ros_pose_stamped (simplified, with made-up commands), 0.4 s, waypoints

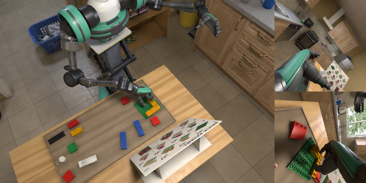R 494 -103 948, 57 -7 -82, 6 100 -5, 26, tips 15 18 124, 15 75 126, 7 43 72, -10 41 62, -22 39 56. L 475 376 1190, 39 -92 -2, -92 -39 2, 96, tips 15 12 123, 21 -106 124, 4 -106 125, -13 -107 122, -28 -104 102. Base. Camera 892 -485 2014, -40 31 -86, 66 75 -4
right_pose: {position: {x: 0.4941, y: -0.1031, z: 0.9480}, orientation: {x: 0.021, y: 0.954, z: -0.032, w: 0.298}}
right_gripper: {position: 0.0258}
right_thumb: {thumb_x: 0.0147, thumb_y: 0.0183, thumb_z: 0.1243}
right_index: {index_x: 0.0147, index_y: 0.0753, index_z: 0.1257}
right_middle: {middle_x: 0.0067, middle_y: 0.0431, middle_z: 0.0722}
right_ring: {ring_x: -0.0103, ring_y: 0.0407, ring_z: 0.0620}
right_little: {little_x: -0.0219, little_y: 0.0394, little_z: 0.0560}
left_pose: {position: {x: 0.4747, y: 0.3764, z: 1.1898}, orientation: {x: 0.599, y: -0.388, z: 0.580, w: 0.393}}
left_gripper: {position: 0.0960}
left_thumb: {thumb_x: 0.0151, thumb_y: 0.0120, thumb_z: 0.1231}
left_index: {index_x: 0.0211, index_y: -0.1056, index_z: 0.1242}
left_middle: {middle_x: 0.0040, middle_y: -0.1062, middle_z: 0.1253}
left_ring: {ring_x: -0.0126, ring_y: -0.1069, ring_z: 0.1215}
left_little: {little_x: -0.0281, little_y: -0.1044, little_z: 0.1022}
base: {forward: 0.0000, left: 0.0000, turn_left: 0.000}

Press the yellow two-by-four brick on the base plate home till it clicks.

right_pose: {position: {x: 0.4923, y: -0.1035, z: 0.9230}, orientation: {x: 0.021, y: 0.954, z: -0.031, w: 0.297}}
right_gripper: {position: 0.0257}
right_thumb: {thumb_x: 0.0149, thumb_y: 0.0180, thumb_z: 0.1244}
right_index: {index_x: 0.0148, index_y: 0.0760, index_z: 0.1257}
right_middle: {middle_x: 0.0067, middle_y: 0.0436, middle_z: 0.0741}
right_ring: {ring_x: -0.0103, ring_y: 0.0407, ring_z: 0.0654}
right_little: {little_x: -0.0207, little_y: 0.0388, little_z: 0.0587}
left_pose: {position: {x: 0.4748, y: 0.3765, z: 1.1897}, orientation: {x: 0.599, y: -0.388, z: 0.580, w: 0.393}}
base: {forward: 0.0001, left: -0.0001, turn_left: 0.000}
